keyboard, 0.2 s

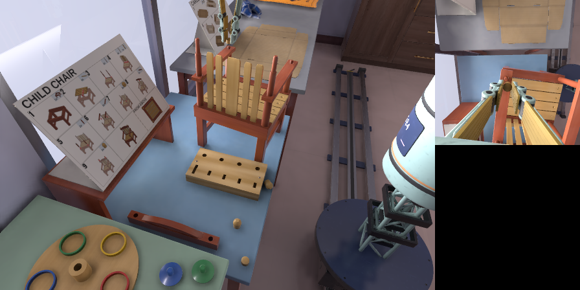R 47 425 1048, 1 100 -2, 88 -1 -47, 23. Base. Camera 819, 0 70 72, 100 0 0

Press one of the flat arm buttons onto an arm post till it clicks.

> d2 f6 w12 x11
